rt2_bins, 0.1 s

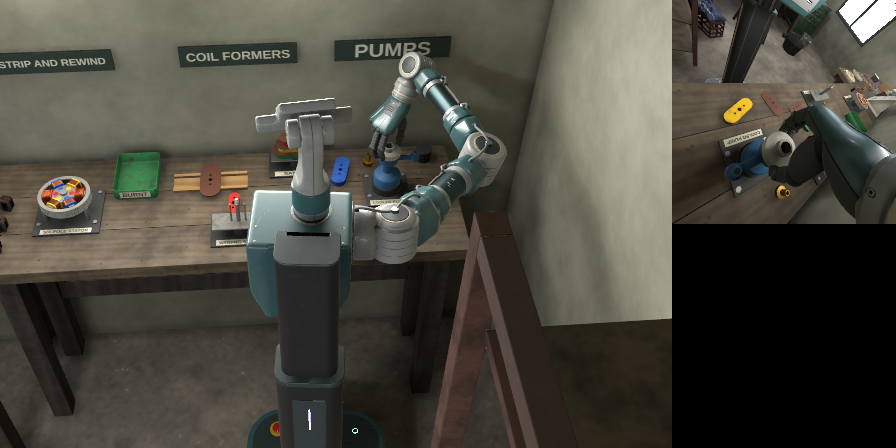R 534 -178 143, 0 0 -100, -72 69 0, 52, tips 14 12 124, 23 79 125, 6 78 125, -10 43 56, -22 41 51. Base. Camera -1061 -72 1545, 69 1 -73, 3 -100 1

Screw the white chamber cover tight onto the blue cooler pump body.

0 128 128 128 128 128 108 156 128 126 130 128 129 129 128 129 128 128 128 128 128 128 128 128 128 128
